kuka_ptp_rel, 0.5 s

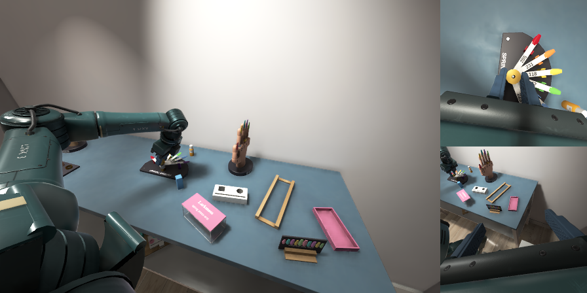R joints 100 105 -45 130 -46 75 -11, 284 -283 355, 60 57 -56, 74 -66 12, 110. L joints 118 76 -127 98 -109 95 123, 402 546 61, -10 48 -87, 98 21 1, 25. Torso joints 267. Base. Head 35 31. Camera 103 51 439, 70 49 -51, 57 -82 0

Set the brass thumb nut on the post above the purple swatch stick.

R: PTP_REL {A1 0.06, A2 0.12, A3 -0.02, A4 0.03, A5 0.09, A6 0.00, A7 -0.07}
L: PTP_REL {A1 0.91, A2 3.74, A3 0.87, A4 3.94, A5 -3.41, A6 -2.00, A7 -8.21}
L: GRIP(37.5)
